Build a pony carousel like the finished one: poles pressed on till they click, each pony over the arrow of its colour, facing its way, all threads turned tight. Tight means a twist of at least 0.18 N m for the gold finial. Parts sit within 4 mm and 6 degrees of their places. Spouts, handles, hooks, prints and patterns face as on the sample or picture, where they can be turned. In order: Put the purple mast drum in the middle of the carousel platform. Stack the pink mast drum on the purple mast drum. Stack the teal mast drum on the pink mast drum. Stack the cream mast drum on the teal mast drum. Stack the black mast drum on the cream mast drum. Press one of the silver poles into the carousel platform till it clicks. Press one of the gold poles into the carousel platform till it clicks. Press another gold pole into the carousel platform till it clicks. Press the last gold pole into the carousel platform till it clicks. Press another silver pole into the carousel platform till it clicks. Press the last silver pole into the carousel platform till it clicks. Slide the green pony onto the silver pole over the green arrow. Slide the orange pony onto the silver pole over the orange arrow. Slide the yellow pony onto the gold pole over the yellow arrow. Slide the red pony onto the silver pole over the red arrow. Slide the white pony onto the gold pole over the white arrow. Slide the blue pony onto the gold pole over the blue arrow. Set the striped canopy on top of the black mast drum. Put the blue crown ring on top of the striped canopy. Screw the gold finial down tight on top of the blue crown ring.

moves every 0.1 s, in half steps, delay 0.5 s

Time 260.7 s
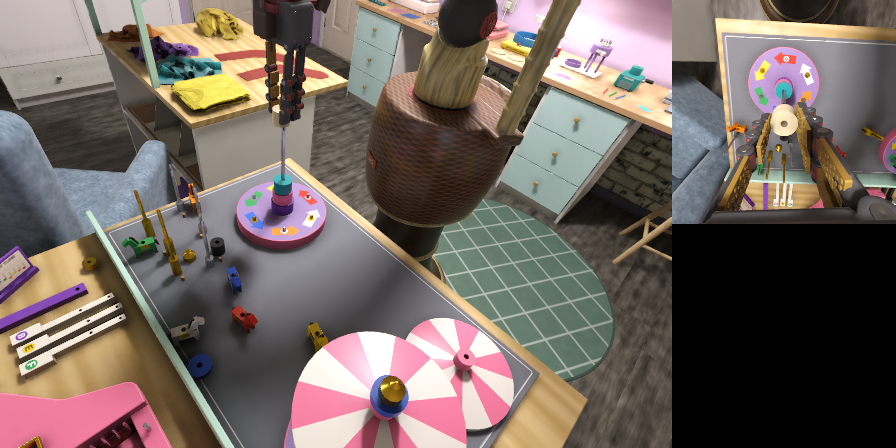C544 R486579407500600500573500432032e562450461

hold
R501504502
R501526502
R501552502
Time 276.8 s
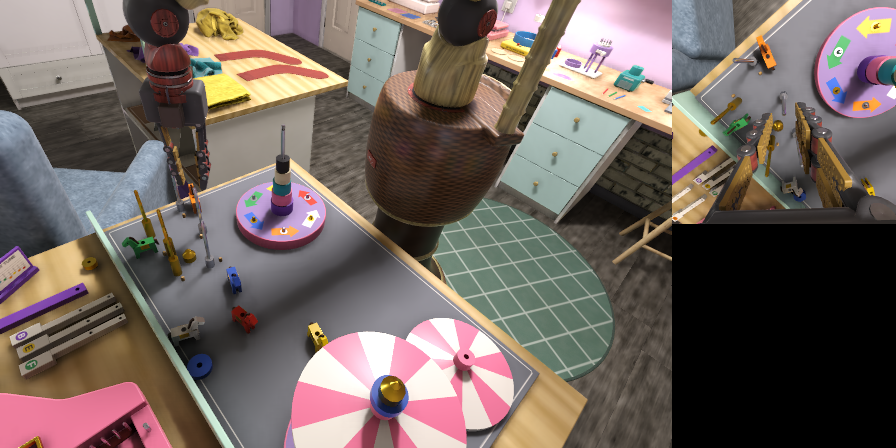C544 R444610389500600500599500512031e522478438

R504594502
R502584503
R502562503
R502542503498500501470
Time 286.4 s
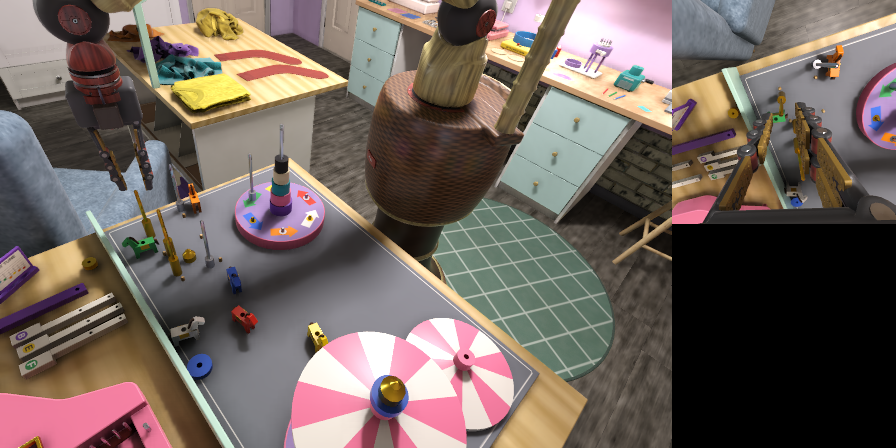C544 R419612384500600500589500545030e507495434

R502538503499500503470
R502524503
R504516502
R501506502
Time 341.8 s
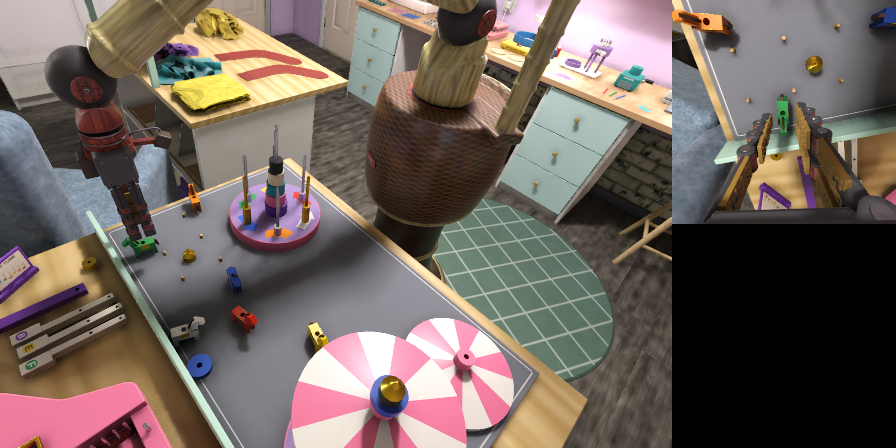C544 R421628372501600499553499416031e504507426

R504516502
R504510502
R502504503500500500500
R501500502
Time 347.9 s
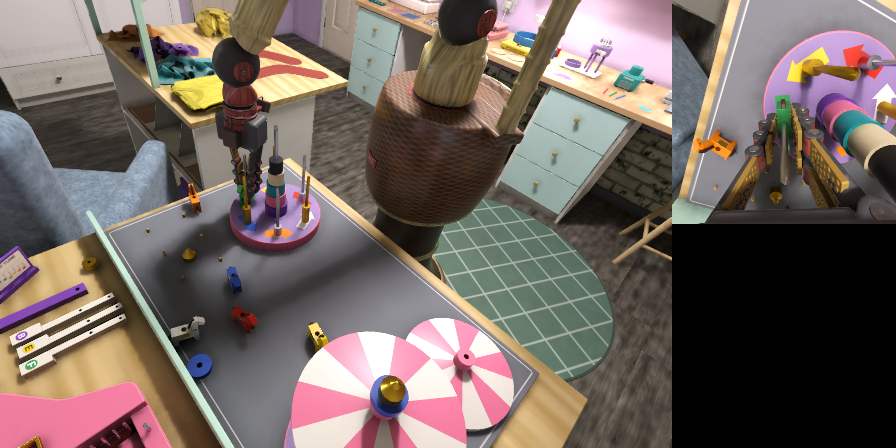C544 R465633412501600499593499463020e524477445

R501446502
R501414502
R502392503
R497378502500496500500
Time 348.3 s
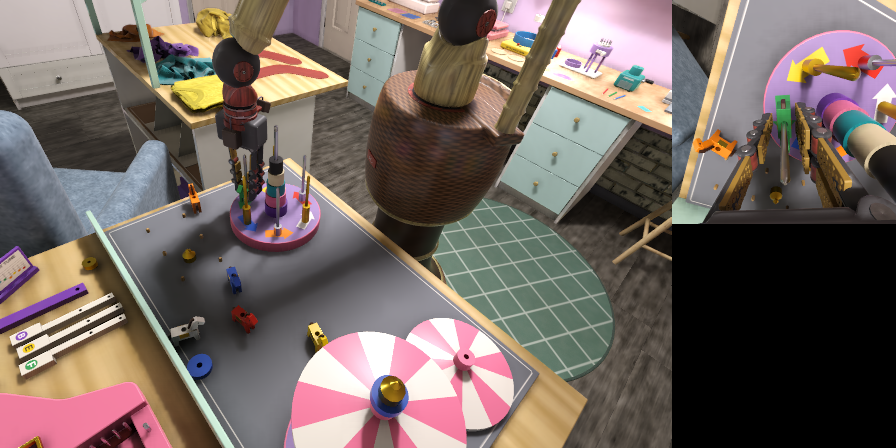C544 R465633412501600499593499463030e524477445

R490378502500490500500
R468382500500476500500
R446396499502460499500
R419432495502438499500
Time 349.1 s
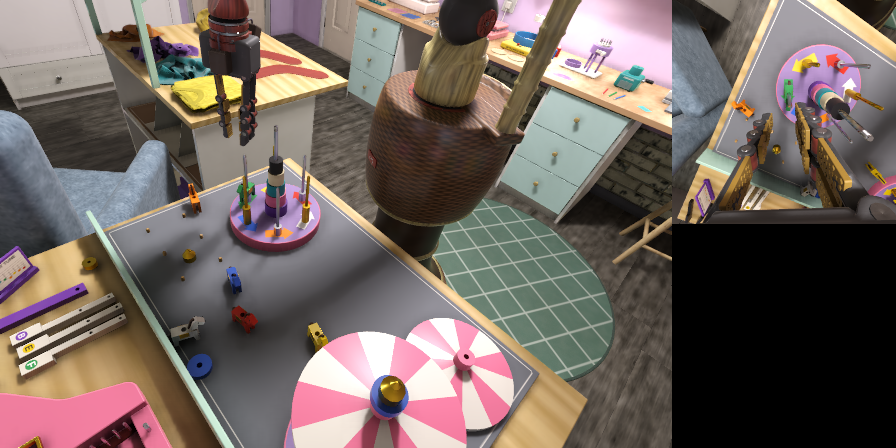C544 R461594412500600499597500475030e540460454

R474588501499474503500
R491590501499486503500
R498590501
R501586502
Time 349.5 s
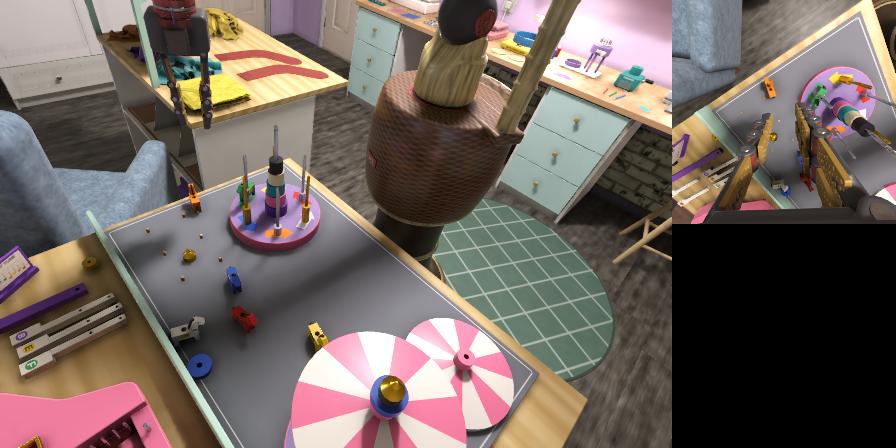C544 R443590410501600499598499521030e530464452

R501576502
R502558503
R505540504
R504524502
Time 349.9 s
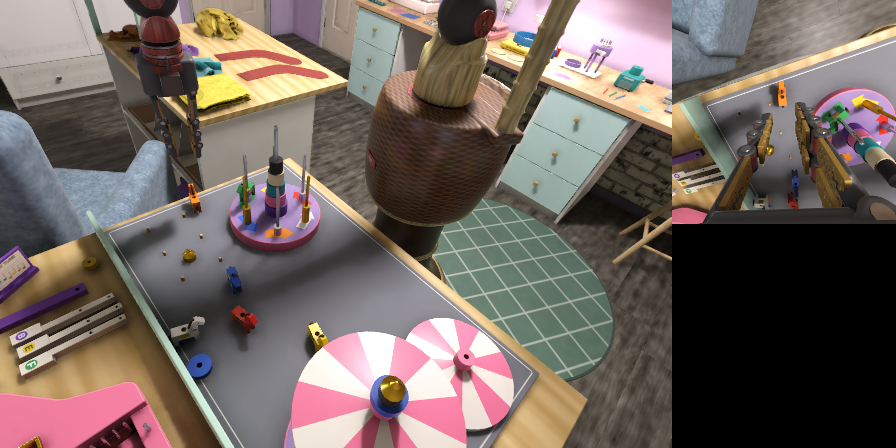C544 R435610409501600499590499544030e519476449

R503514501
R501508502
hold
hold
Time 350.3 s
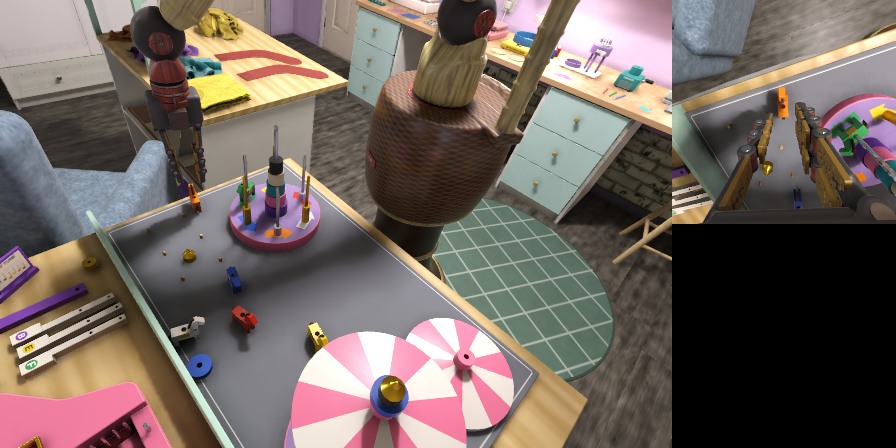C544 R435625409501600499590499544030e513484446

hold
R501516502500498500500
R500534500
R500546500500498500500
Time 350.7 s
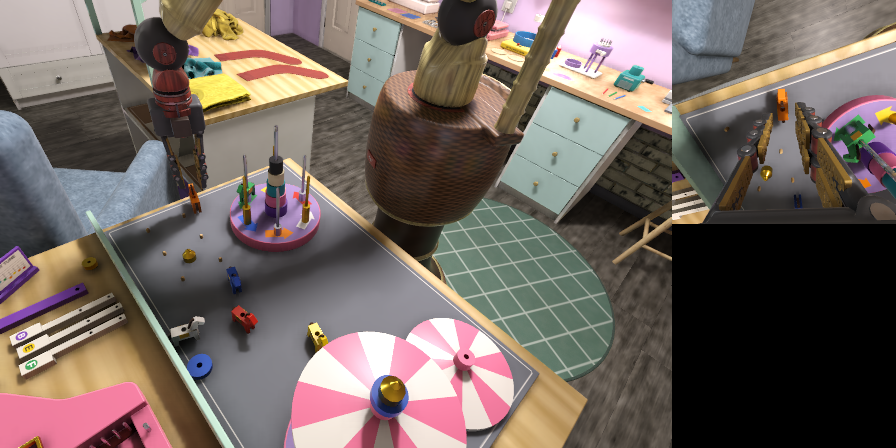C544 R435628409501600499590500544030e512486445

R498542501
R502536503
R504524502498500501481
R504516502
R502510503
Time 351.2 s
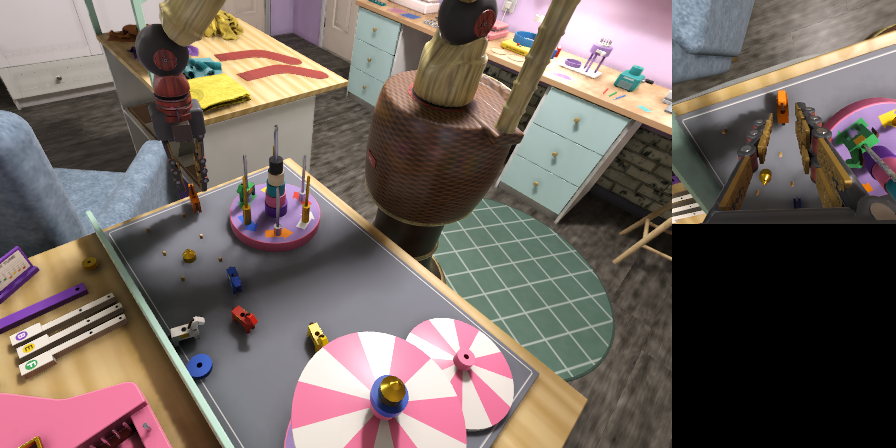C544 R435632409501600499590500544030e510489445

hold
R501500502
hold
hold
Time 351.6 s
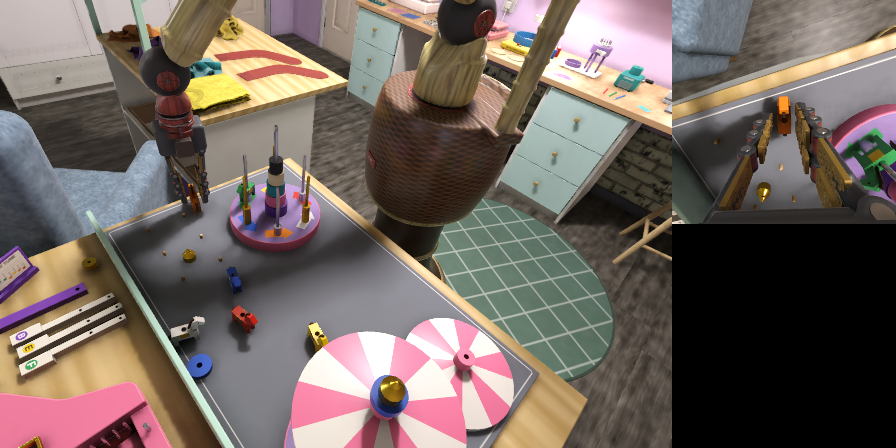C544 R435639409501600499589500545030e507494443

hold
hold
R501472502501500502493
R501442502501500502504
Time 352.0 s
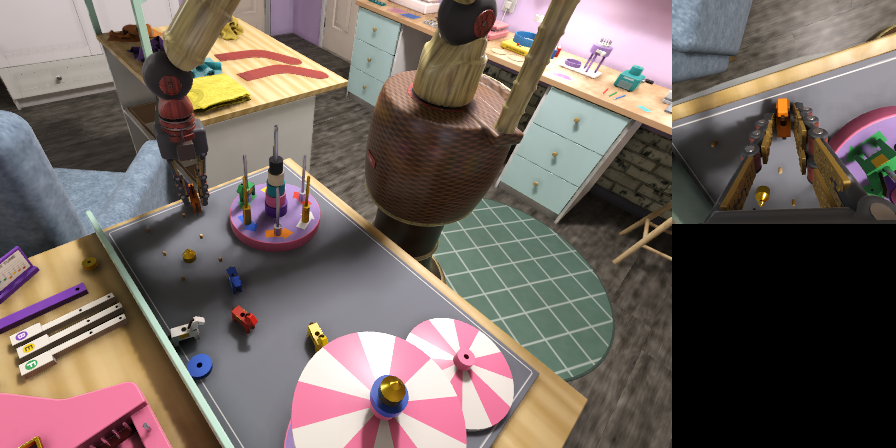C544 R435641409501600499589500545021e507495443

R501404502500500500500
R505386504499504498500
R513374498499516498500
R529380489501532497500
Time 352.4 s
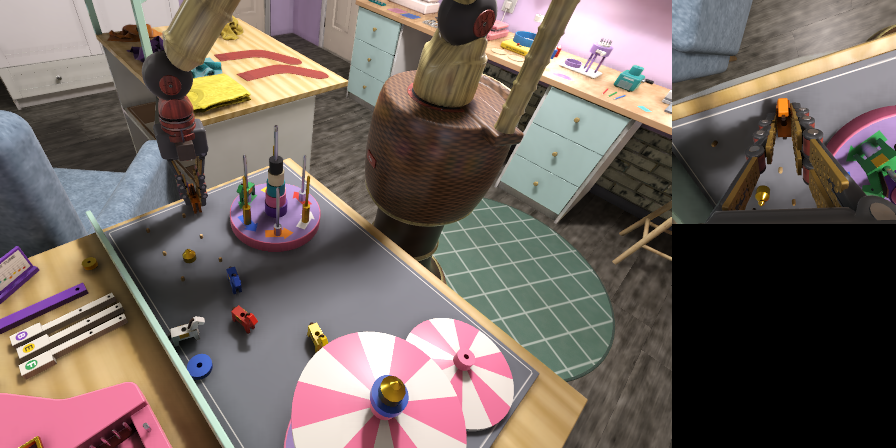C544 R435641409501600499589500545017e507495443

R554400477502556499500
R575424467502578499500
R587454464501590497500
R589474463501592497500
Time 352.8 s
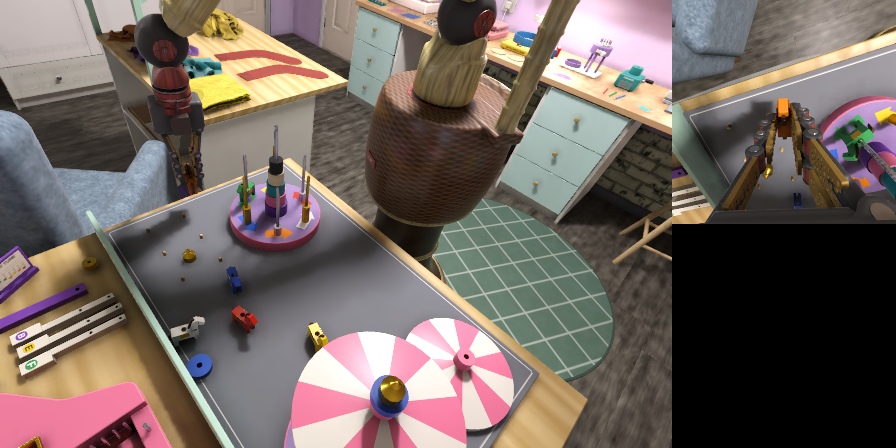C544 R435627409499600499589501545017e514483446

R589492463501594497500
R586498462501594497500
R587500464499592498500
R588500466499590498500
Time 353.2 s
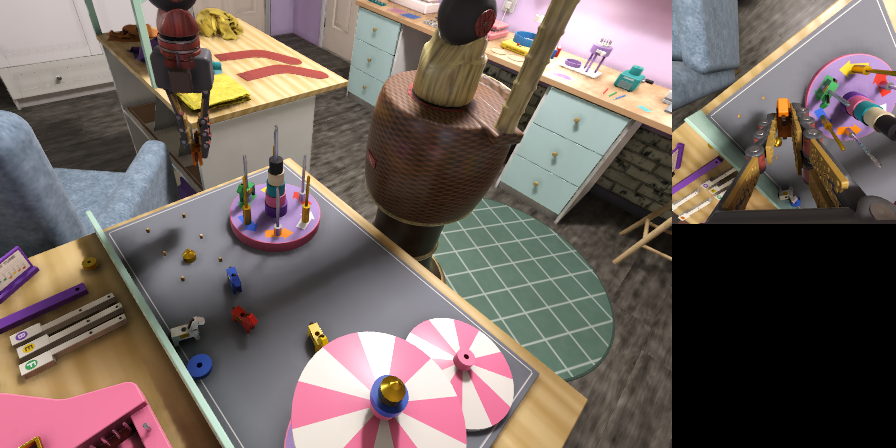C544 R446602405499600499600501507017e527469448

R579502470499580498500
R565502474499568498500
R546504482499550498500
R531504488499534498500
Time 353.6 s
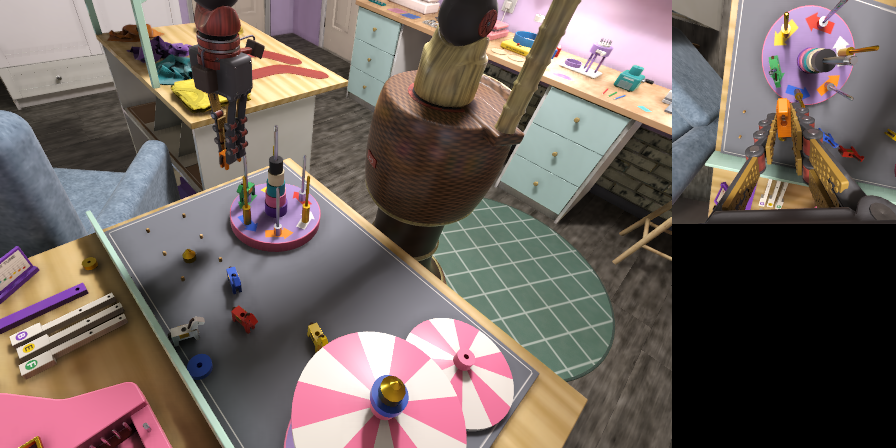C544 R462598398499600500586501448017e538463446

R519506496499520498500
R513506498499512498500
hold
hold
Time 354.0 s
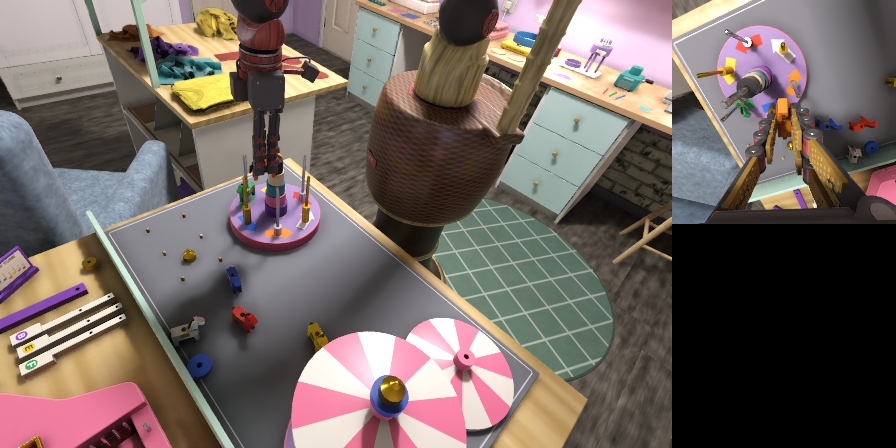C544 R480599390499600500534500406017e547460444

hold
R506510501
R509522499
R507526500
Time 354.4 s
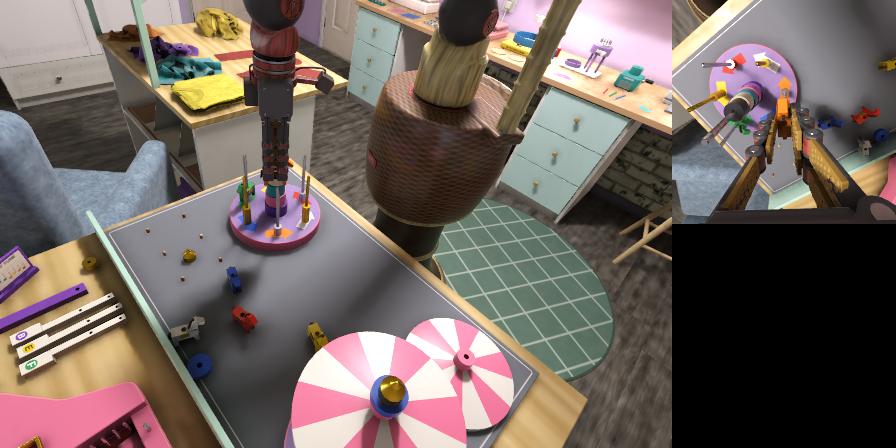C544 R485600388500600499516499401017e548460444

R503520501
R502518503
R502522503
R504534502
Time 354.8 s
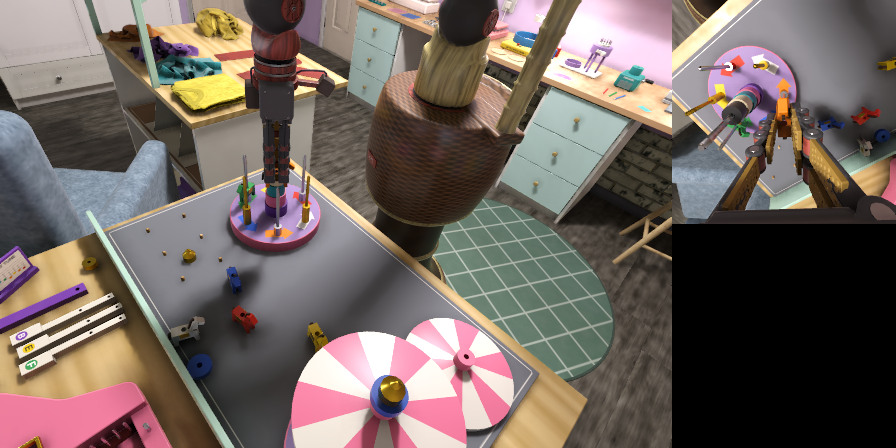C544 R486601387501600499516499401017e548460443

R504548502
R504564502
R501574502
R501572502
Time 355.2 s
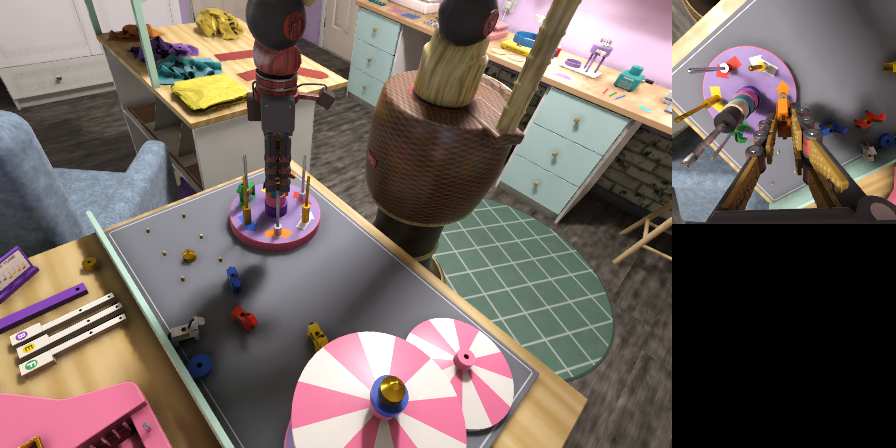C544 R486606387500600499516499401017e546462441

R502562503
R504544502
R504532502
R504520502
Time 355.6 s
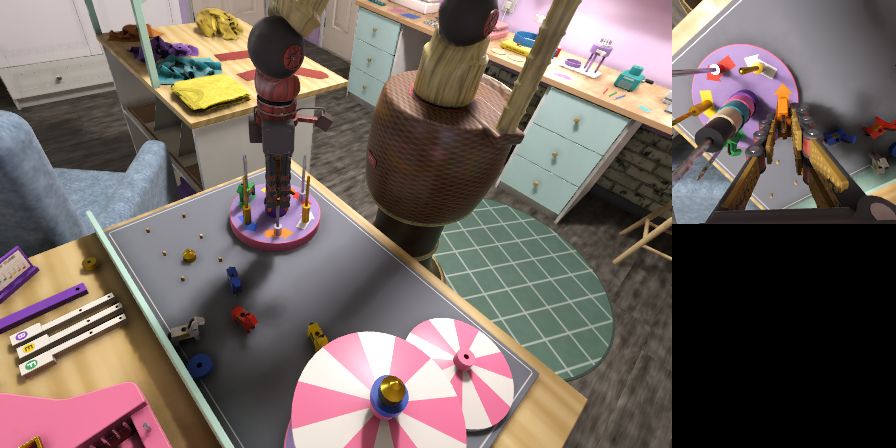C544 R486618387501600499516499401017e542467437

R501514502
R501506502
hold
hold
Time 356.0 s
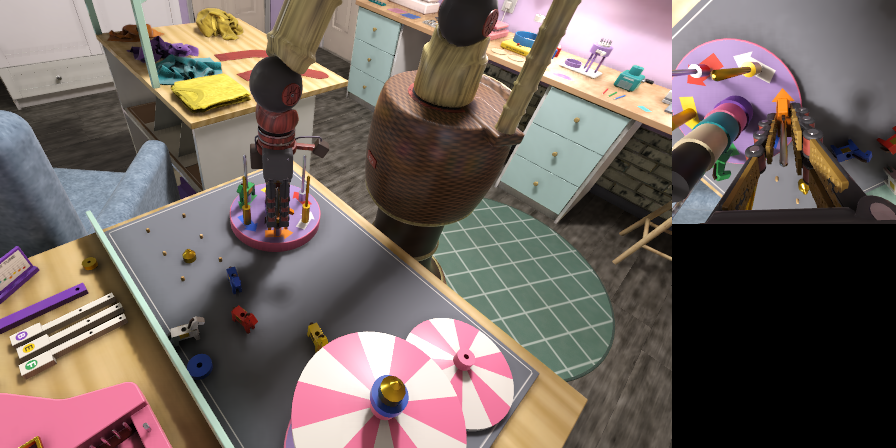C544 R486630387501600499516499401017e537475433

R502502503500500500513
hold
hold
hold
R504502502
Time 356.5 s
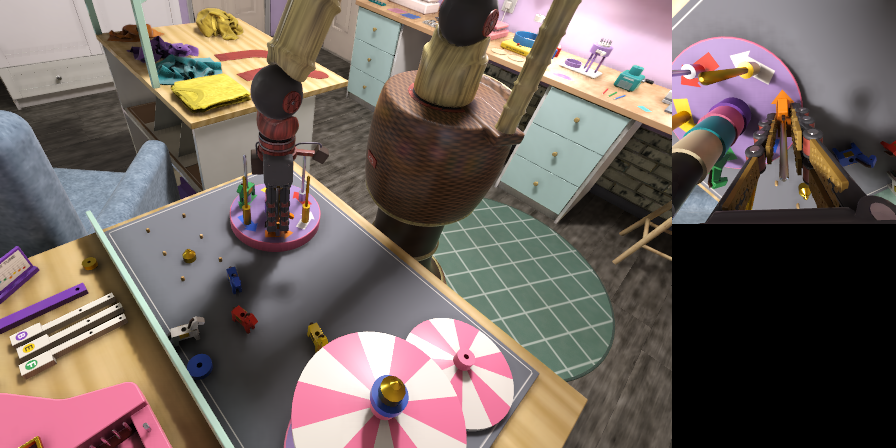C544 R486633387500600499516499401017e536477431

hold
hold
hold
R501486502
R501462502
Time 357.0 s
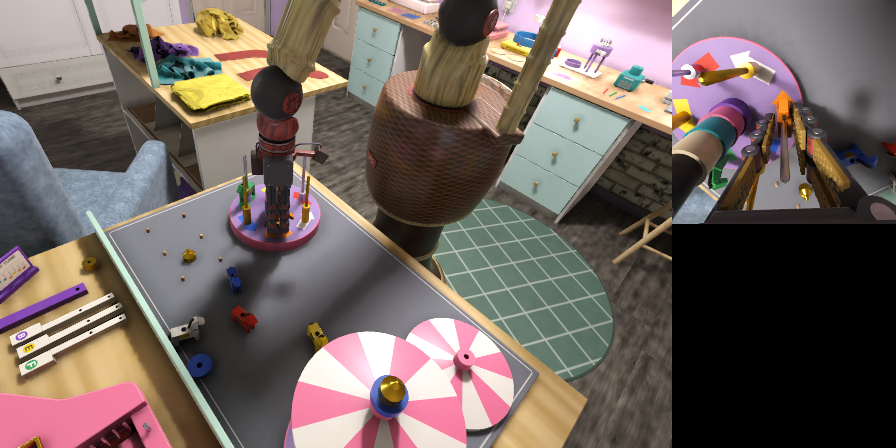C544 R486633387500600499516499401027e535477431

R501432502
R502404503
R502386503
R500378500
R507388485502486499500
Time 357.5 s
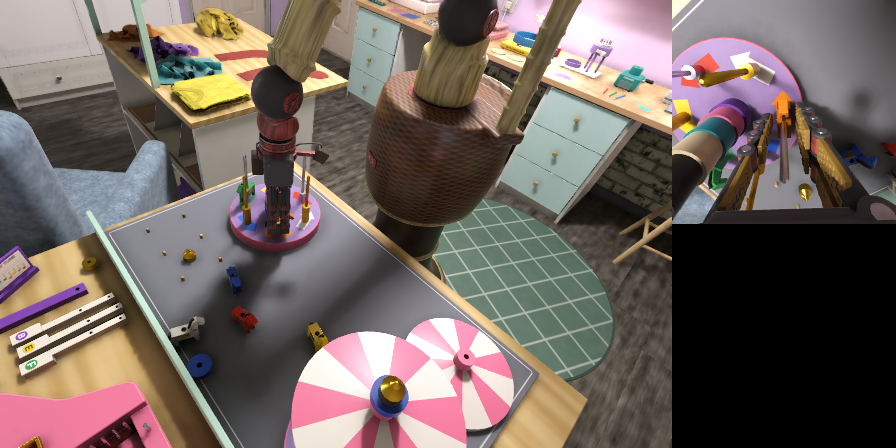C544 R486632387500600499516499401030e536476432

R518402459502462499500
R530432431503438501500
R537466413503422501500
R540492404500414500500
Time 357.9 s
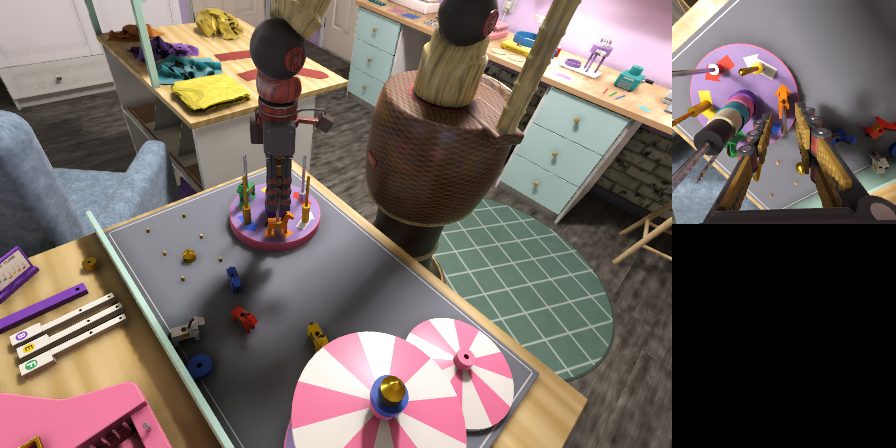C544 R486613387500600498516498401030e544465439

R540500404499412498500
R540500407499412498500
R541498408498414501500
R541500408498414501500
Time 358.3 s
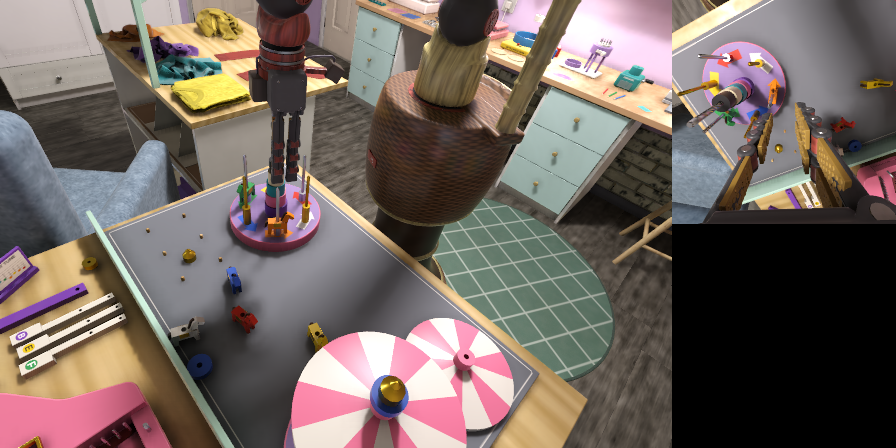C544 R489592379500600499541499409030e552458442

R541498408497414499500
R539510409497416499500
R537528416497420499500
R530550435497438499500
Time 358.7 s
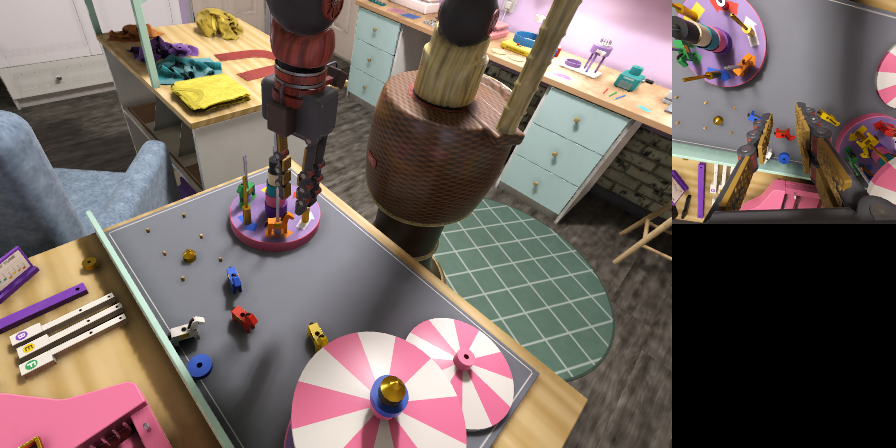C544 R496591361500600500583500445030e553462431

R520572462498462501500
R510584486498482501500
R504588499
R501584504
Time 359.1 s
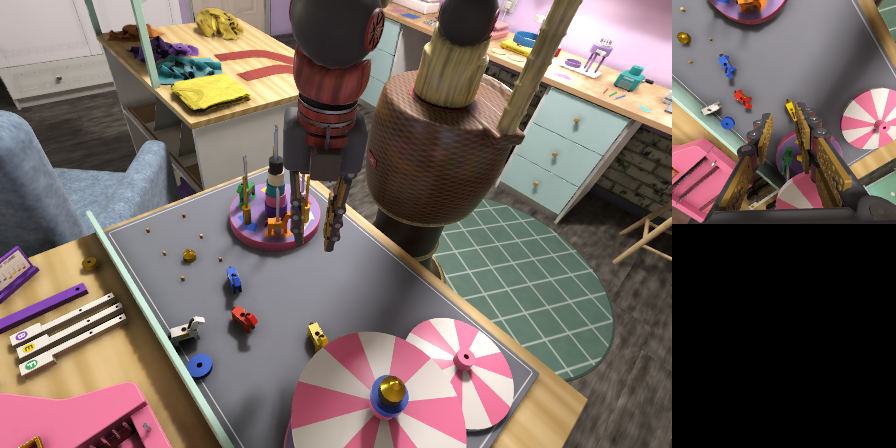C544 R505591340500600500600500506030e555468419

R502576506
R503564505
R502546503
R502530503
